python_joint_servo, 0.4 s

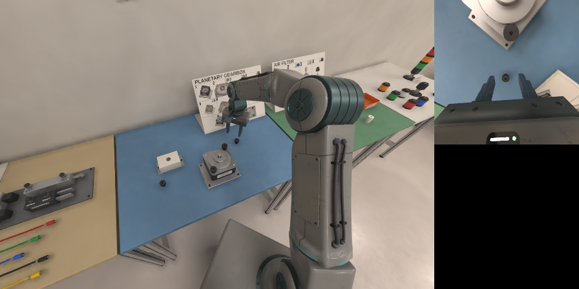R joints -25 38 19 85 -14 58 44, 517 348 134, 0 0 -100, -5 100 0, 48. Torso joints 482. Base. Head 26 50. Camera -7 184 689, 58 28 -77, 44 -90 0
arm.servo_j([-0.431, 0.669, 0.335, 1.492, -0.245, 1.021, 0.775])
arm.gripper.move(0.048)
torso.move(0.482)
base.move(0.000, 0.000, 0.000)
head.move(0.452, 0.873)

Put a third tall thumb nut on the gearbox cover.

arm.servo_j([-0.305, 0.820, 0.506, 1.387, -0.431, 1.045, -0.070])
